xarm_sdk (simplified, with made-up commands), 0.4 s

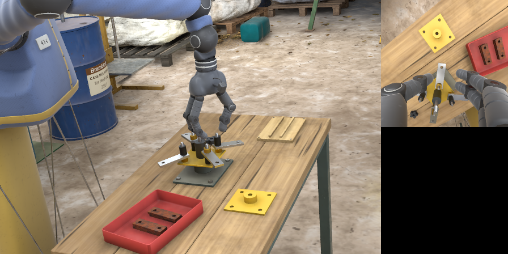R 739 -339 203, -3 -1 -100, -81 -58 3, 48, tips 0 -36 177, 15 34 178, -15 34 178. Base. Camera 975 -1810 816, -18 91 -37, 98 15 -12
arm.set_servo_cartesian([739.1, -339.1, 202.8, 178.3, 0.5, -54.5])
arm.set_gripper_position(266)
arm.move_thumb(0.0, -35.8, 176.5)
arm.move_index(15.2, 34.1, 178.3)
arm.move_middle(-15.2, 34.4, 178.1)
base.move(0.0, 0.0, 0.0)

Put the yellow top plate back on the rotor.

arm.set_servo_cartesian([791.3, -381.5, 182.5, 179.5, -0.1, -92.8])
arm.set_gripper_position(265)
arm.move_thumb(0.0, -36.1, 176.7)
arm.move_index(15.2, 34.2, 178.2)
arm.move_middle(-15.2, 34.0, 178.4)
